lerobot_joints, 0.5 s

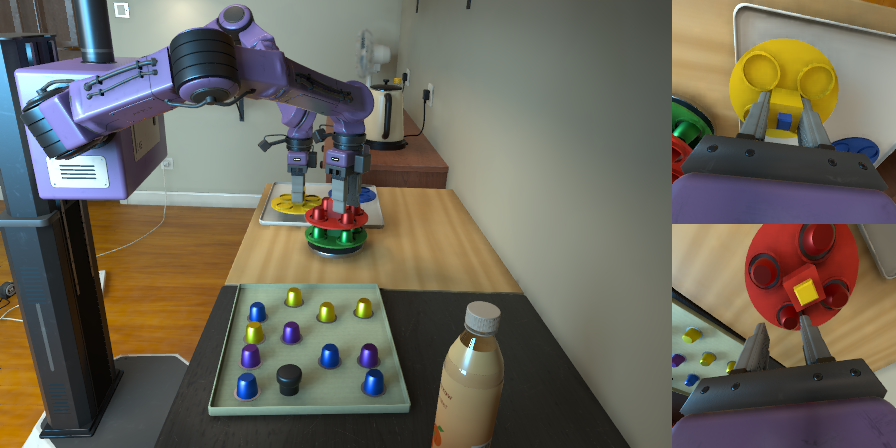R joints 116 23 57 82 92 87 -120, 564 -116 126, 0 0 -100, 62 79 0, 42. L joints 128 24 40 108 -44 -62 70, 464 123 61, 0 0 -100, 10 100 0, 38. Torso joints 646. Base. Camera 457 -1099 490, 8 92 -38, 100 -7 3
{"right_j1.pos": 116.0, "right_j2.pos": 23.3, "right_j3.pos": 56.8, "right_j4.pos": 82.1, "right_j5.pos": 92.3, "right_j6.pos": 86.9, "right_j7.pos": -119.6, "right_grip.pos": 45, "left_j1.pos": 127.7, "left_j2.pos": 23.5, "left_j3.pos": 39.8, "left_j4.pos": 108.3, "left_j5.pos": -43.6, "left_j6.pos": -62.0, "left_j7.pos": 70.1, "left_grip.pos": 40, "t1.pos": 646.4, "forward.pos": 0.0, "left.pos": 0.0, "turn_left.pos": 0.0}

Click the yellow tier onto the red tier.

{"right_j1.pos": 124.6, "right_j2.pos": 47.2, "right_j3.pos": 47.8, "right_j4.pos": 105.1, "right_j5.pos": 85.1, "right_j6.pos": 83.4, "right_j7.pos": -119.8, "right_grip.pos": 45, "left_j1.pos": 125.4, "left_j2.pos": 14.5, "left_j3.pos": 52.1, "left_j4.pos": 83.4, "left_j5.pos": -26.1, "left_j6.pos": -84.6, "left_j7.pos": 56.9, "left_grip.pos": 27, "t1.pos": 647.2, "forward.pos": 0.0, "left.pos": 0.0, "turn_left.pos": 0.0}
